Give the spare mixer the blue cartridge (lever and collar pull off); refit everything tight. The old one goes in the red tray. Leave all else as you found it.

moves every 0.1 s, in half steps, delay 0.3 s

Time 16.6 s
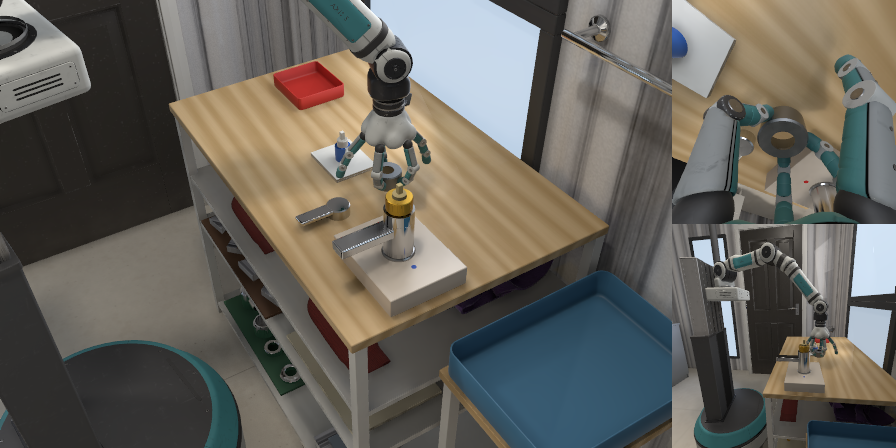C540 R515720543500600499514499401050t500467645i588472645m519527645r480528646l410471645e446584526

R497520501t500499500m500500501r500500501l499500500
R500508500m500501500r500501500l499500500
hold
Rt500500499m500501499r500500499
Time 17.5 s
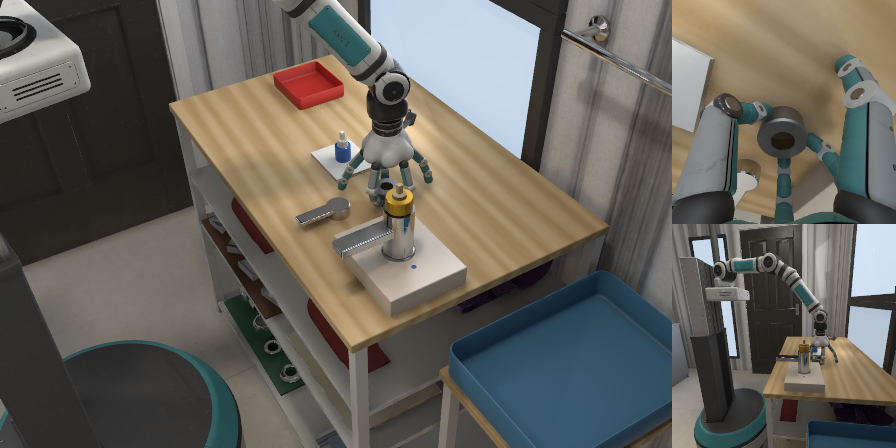C540 R515729544500600500508500400058t500463645i590471644m521530646r478530646l408470644e446592527

R498468499t500497501i505498495m503503501r498503501l491497492
R498444496500506500500t500502500i507498493m499498500r501498500l493498494
R498420492500518500500t500506499i507498494m497495499r503496499l497499498
R499404480500534500500t500501500i507498494m499499500r501499500l498499498
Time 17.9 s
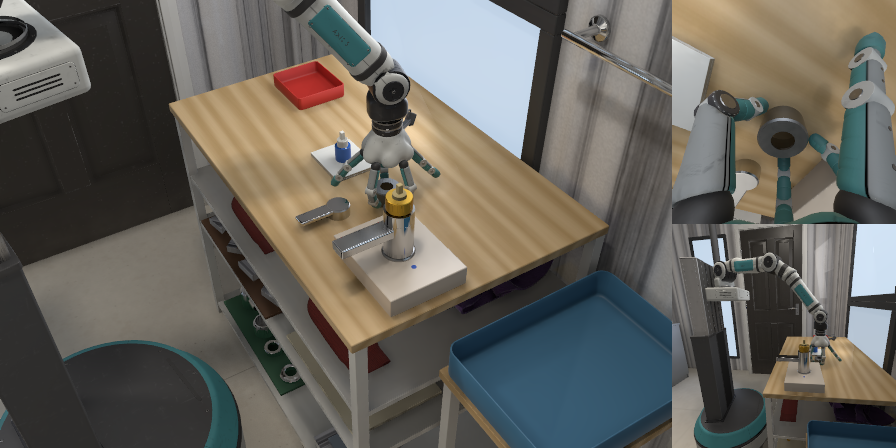C540 R515727544500600500508500400070t500457646i605466636m525535647r474535646l392465634e446589527

R500396461500554500500t500502500m499499500r501499500
R502396441502568501500t500500501
R502404423501574503500
R503414412499578502500
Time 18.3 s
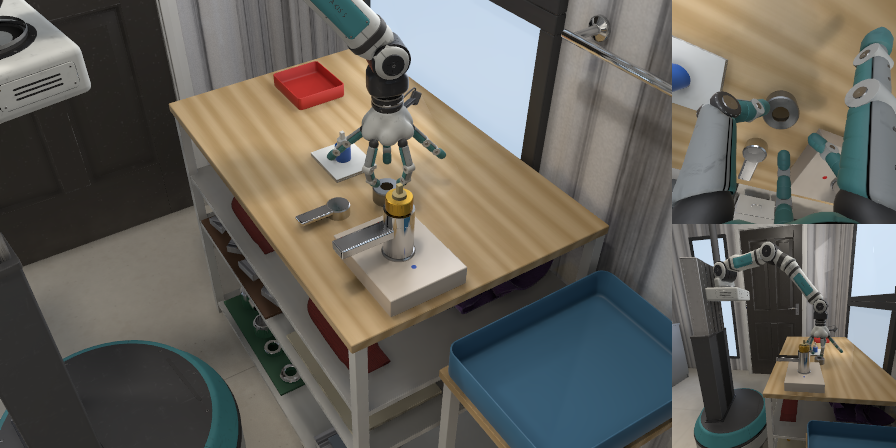C540 R515709541501600500489500401065t500459646i611464631m524533646r476533646l388464630e444572524

R503424405500580500500
R502432399500580500500
R502444399499576502500
R502456406499568502500
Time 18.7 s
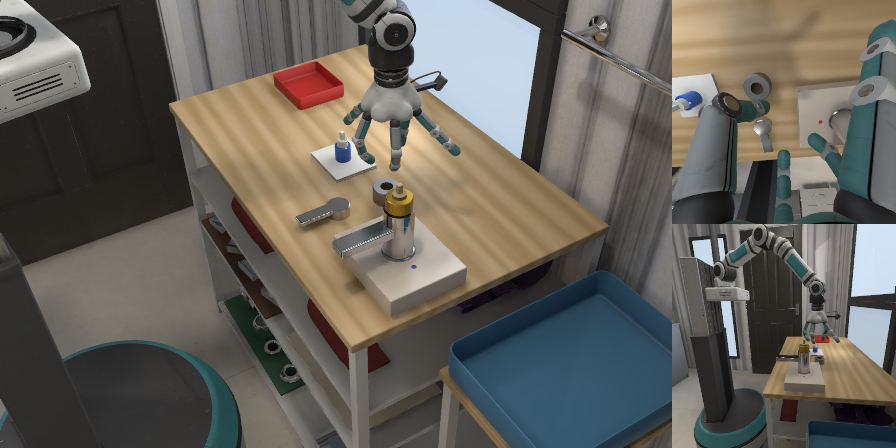C540 R516689524501600500437500423065t500460647i613464629m524533646r476533646l388463629e440557513

R504470417500558500500
R502484433500544500500
R500500451500530500500
R499508470498516499500
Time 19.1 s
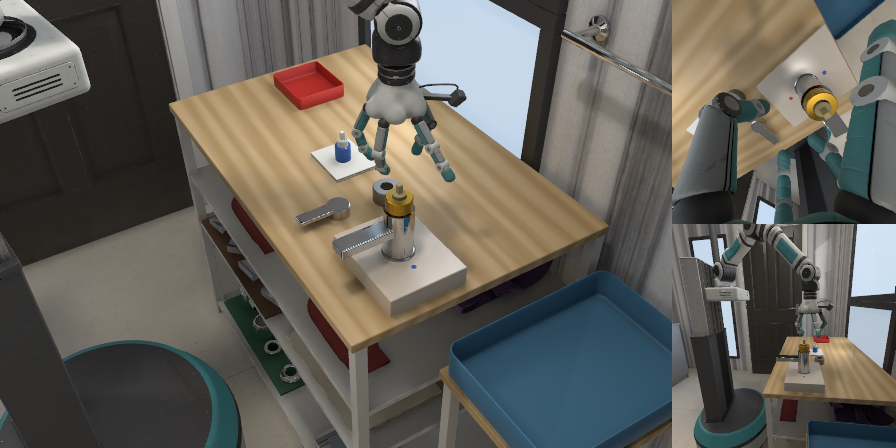C540 R517678501500600500404500472065t500460647i613464629m524533646r476533646l388463629e438551503

R499506487498506499500
hold
R497496501
R497496501500500500500
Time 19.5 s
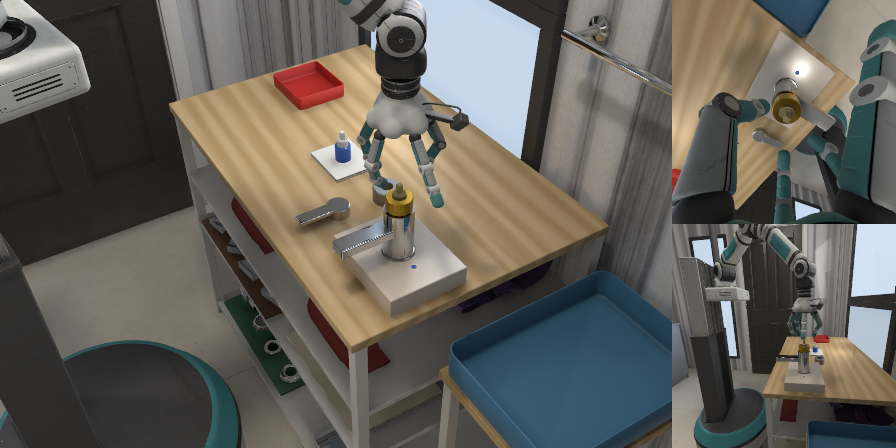C540 R518679493500600500401500487065t500460647i613464629m524533646r476533646l388463629e438552499

hold
R497506501
R497524501
R497540501
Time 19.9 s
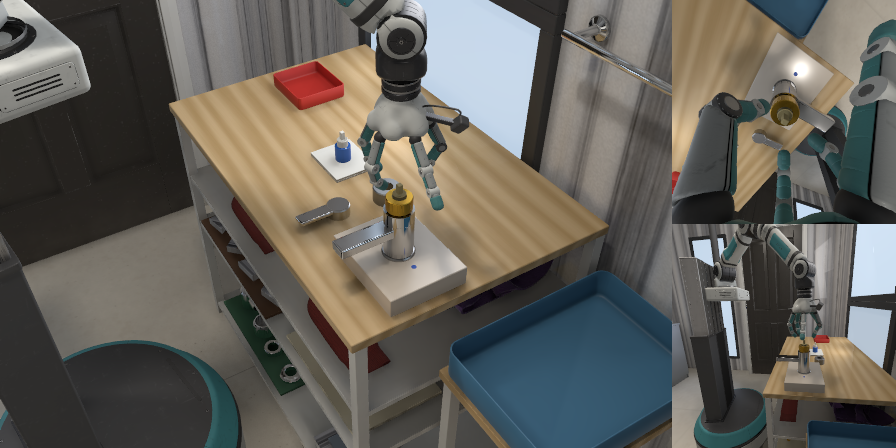C540 R518679493500600500401500487065t500460647i613464629m524533646r476533646l388463629e438552499

R498548499
R498546499t500504499m498498500r502498500
R496538499t500508499m496495500r504495500
R497524501t500510500m495492500r505493500
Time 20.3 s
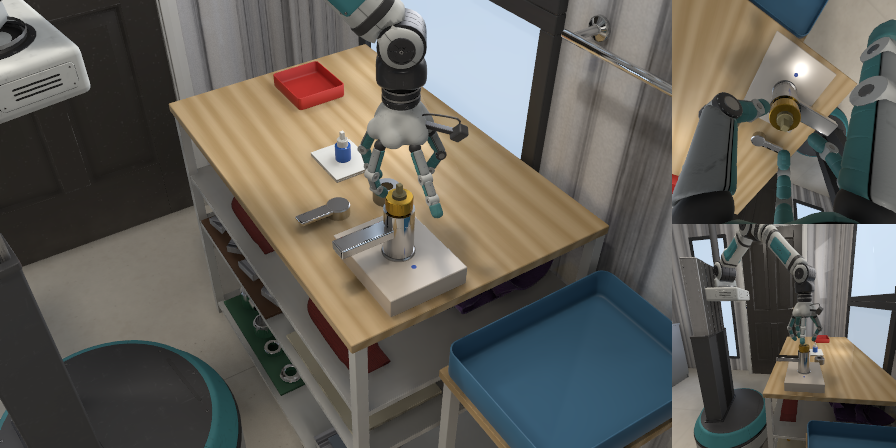C540 R518685493500600500401500487065t500460647i613464629m524533646r476533646l388463629e441557499

R497510501t500511500m494491500r506491500
Rt500504500m496494500r506492500
Rt500502500m499499500r503496500
Rt500507497m497495498r502497498l500500501
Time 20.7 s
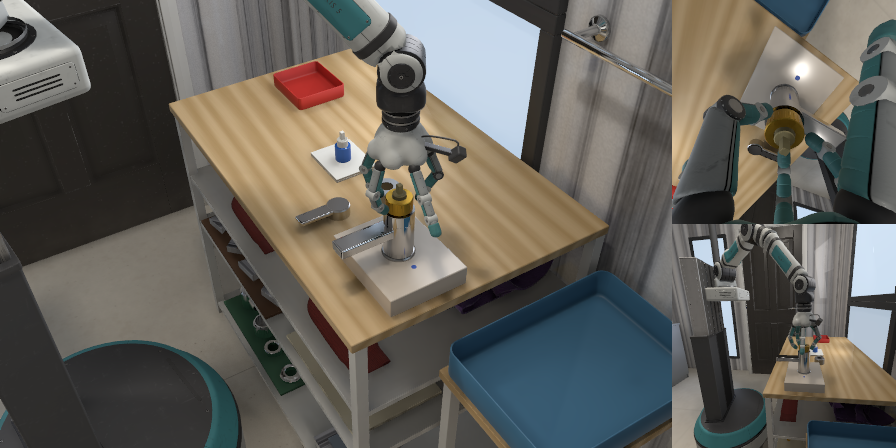C540 R518693493500600500401500487050t500469647i613464629m520527647r480528646l388463629e442561499

Rt500521490i498501502m489485492r509487493l502501502
Rt500532480i495502505m483477484r516478485l505502505
Rt500533479i492502506m482475483r517477484l506502505
Ri493502506r517477484l506502505
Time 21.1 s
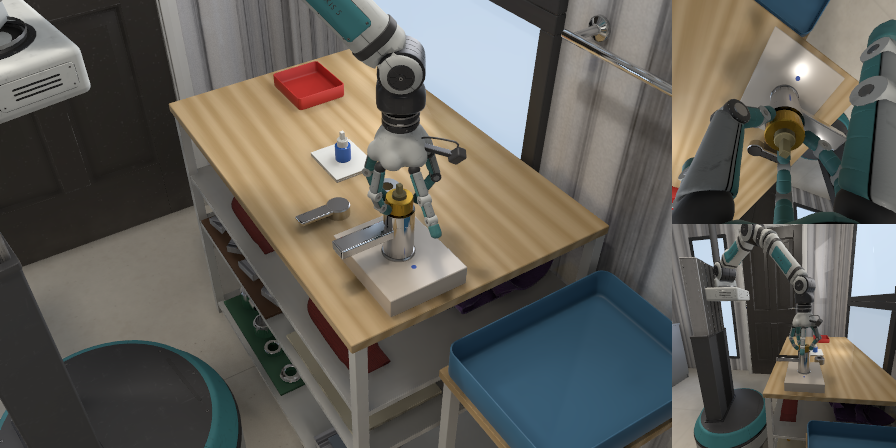C540 R518693493500600500401500487043t500471647i613464629m518525647r482524647l387463629e442561499

Rt500532479i494502505m482475483l506502505
Ri494502504m482474483r517476484l506502505
R496494499l506502504
Ri496501502m482474482l506502504
